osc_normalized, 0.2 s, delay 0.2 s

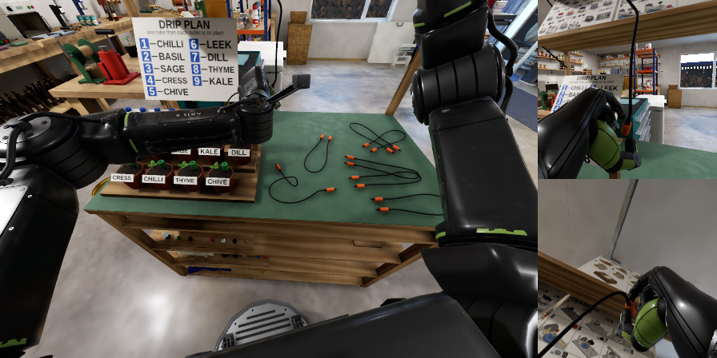R 609 -201 734, 100 0 0, 0 0 100, 1, tips 18 34 106, 18 57 108, 6 44 65, -10 42 57, -21 41 52. L 602 -132 287, 68 -50 -54, -73 -33 -61, 19, tips 16 -23 106, 17 -71 108, 7 -43 74, -10 -40 66, -22 -39 60. Base. Camera 101 -19 494, 65 -14 -74, -21 -98 0

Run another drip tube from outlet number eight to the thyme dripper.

[0.000, 0.000, 0.000, 0.000, 0.000, 0.000, 1.00, 0.000, 0.000, 0.000, 0.000, 0.000, 0.000, 0.000, 0.000, 0.000, 0.000, 0.000, 0.000, 0.000, 0.000, 0.000, -0.005, 0.002, 0.003, 0.000, 0.000, 0.000, 0.63, 0.003, -0.016, 0.000, 0.001, 0.014, 0.001, 0.000, 0.000, 0.000, 0.000, 0.000, 0.000, 0.000, 0.000, 0.000, 0.000, 0.000, 0.000]
